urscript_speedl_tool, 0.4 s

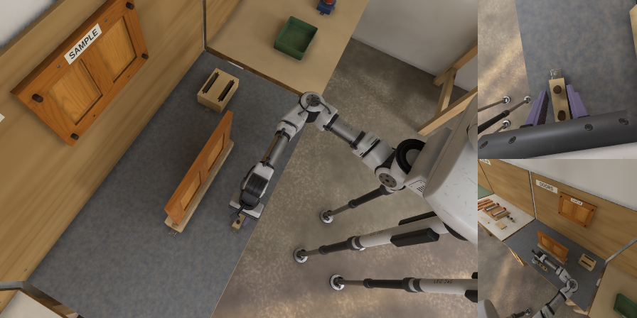R 104 1088 196, -14 94 -31, -91 0 42, 34. Base. Camera 1143, 9 92 37, 100 -9 0

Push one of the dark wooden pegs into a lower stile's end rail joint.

speedl(in_tool([-0.001, 0.000, 0.025, 0.00, 0.00, 0.00]), a=5)
rq_move(177)
set_base([0.000, 0.000, 0.000])
